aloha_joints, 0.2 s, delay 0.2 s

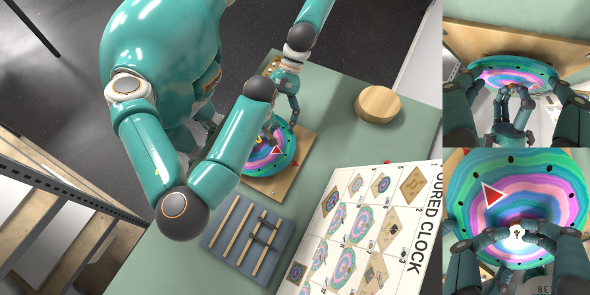R joints 113 64 -74 132 -82 86 38, 369 -112 895, 2 0 -100, -58 -82 -1, 15, tips 0 -17 129, 12 14 131, -12 16 131. L joints 104 62 -71 129 -87 48 90, 375 -35 909, -4 -64 -77, 100 0 -5, 110, tips 0 64 145, 12 -63 146, -12 -62 147. Torso joints 390. Base. Camera 489 -436 1594, -27 33 -90, 88 46 -10
[1.810, 1.078, -1.242, 2.245, -1.510, 0.840, 1.578, 0.87, 0.000, 0.064, 0.145, 0.012, -0.063, 0.146, -0.012, -0.062, 0.147, 1.981, 1.119, -1.296, 2.299, -1.437, 1.505, 0.670, 0.12, 0.000, -0.017, 0.129, 0.012, 0.014, 0.131, -0.012, 0.016, 0.131, 0.390, 0.000, 0.000, 0.000]

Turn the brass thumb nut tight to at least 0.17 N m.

[1.812, 1.076, -1.242, 2.241, -1.502, 0.845, 1.576, 0.86, 0.000, 0.064, 0.146, 0.012, -0.062, 0.147, -0.012, -0.063, 0.147, 2.022, 1.132, -1.334, 2.306, -1.424, 1.480, 1.576, 0.00, 0.000, -0.010, 0.125, 0.012, 0.008, 0.127, -0.012, 0.009, 0.127, 0.389, 0.000, 0.000, 0.000]
